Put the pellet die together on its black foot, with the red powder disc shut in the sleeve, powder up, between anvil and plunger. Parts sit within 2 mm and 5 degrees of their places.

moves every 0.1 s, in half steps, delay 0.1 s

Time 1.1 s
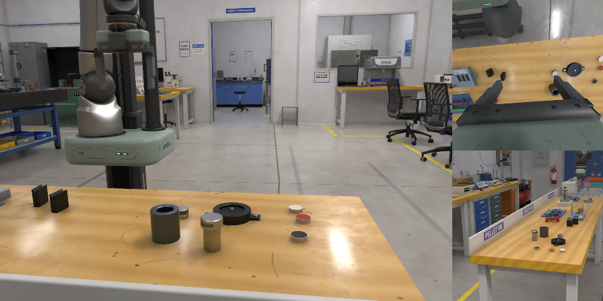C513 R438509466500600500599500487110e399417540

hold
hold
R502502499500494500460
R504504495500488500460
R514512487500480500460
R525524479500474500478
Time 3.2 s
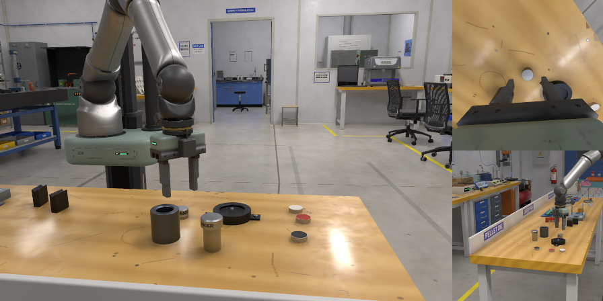C513 R471565436500600500576500565058e434450496

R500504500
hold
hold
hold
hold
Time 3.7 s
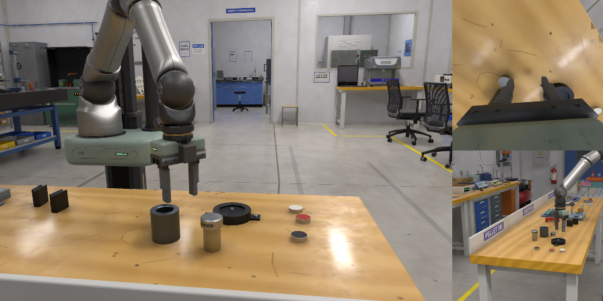C513 R471567436500600500576500565058e435452496

hold
R491494489500498500500
R481486476
R468480461499500498500
R457478451
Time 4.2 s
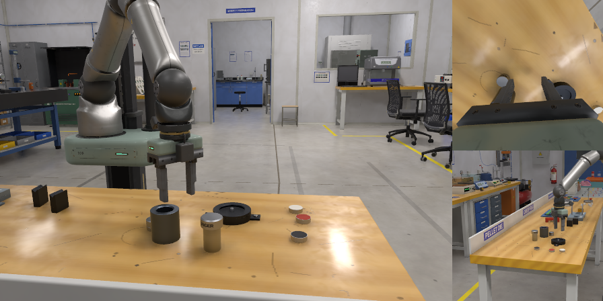C513 R470566435500600500575500566058e434451495

R455492447
R461510453
R477522472
R491522489
R500514500
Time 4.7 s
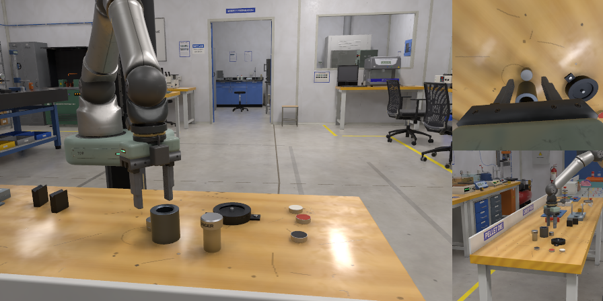C513 R459566422500600500575500566058e428454489

R500504500
hold
hold
hold
R498512501
R498524501
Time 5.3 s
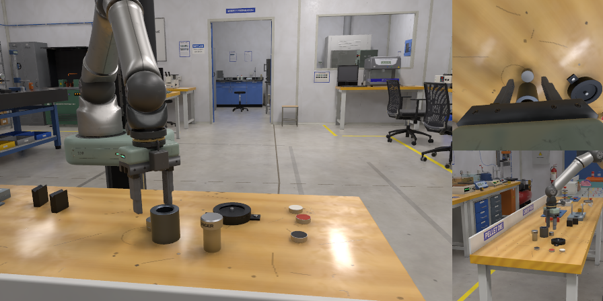C513 R459567422500600500575500566058e429455488

R500532500
R500534500
R498528501
R500518500
R500510500
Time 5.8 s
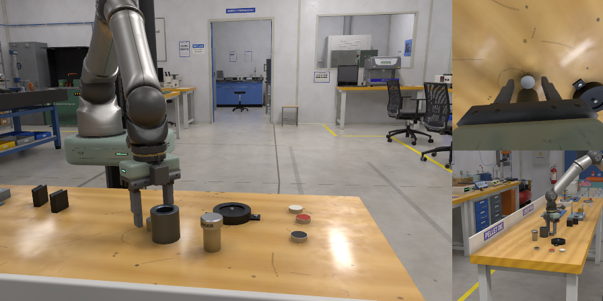C513 R459574422500600500575500566058e430459486

hold
hold
hold
hold
R500500500500500500460
R500500500500500500460
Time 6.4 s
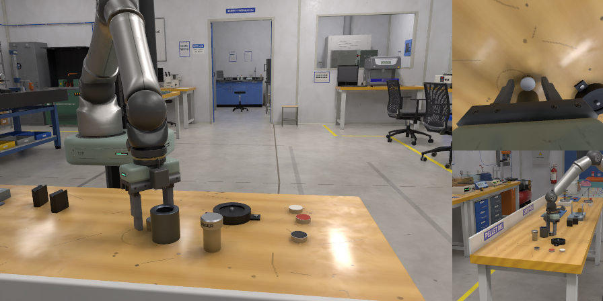C513 R459576422500600500575500566058e430460485

R500500500500500500460
hold
R500494504
R501482509
R512470516
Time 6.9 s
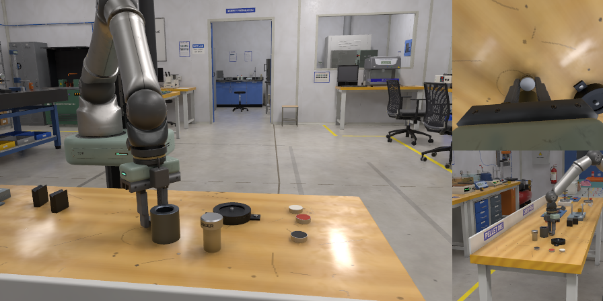C513 R459575422500600500575500566031e430459486

R529462525
R552462530
R570468529
R581474524
R586480524
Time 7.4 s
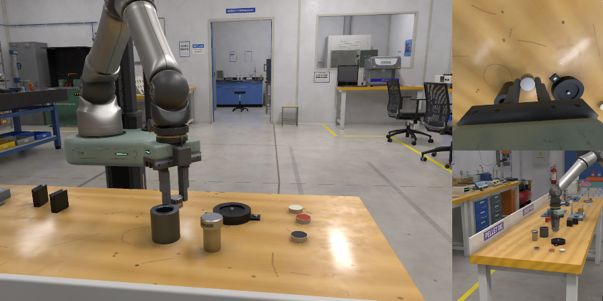C513 R472566429500600500575500566031e433454492

R588488520
R589494518
R581504515e546534512
R569514511500500500500e542536508
R548520507
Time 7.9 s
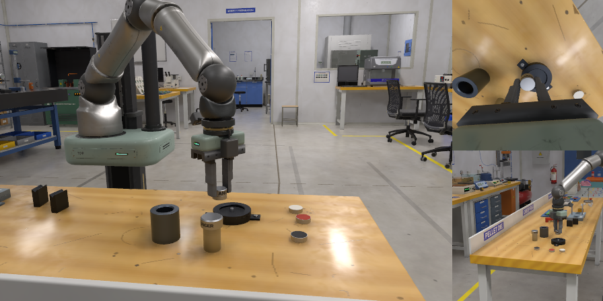C513 R495565435500600500575500566031e445461496

R522522501
R505516501
R500506500
hold
hold
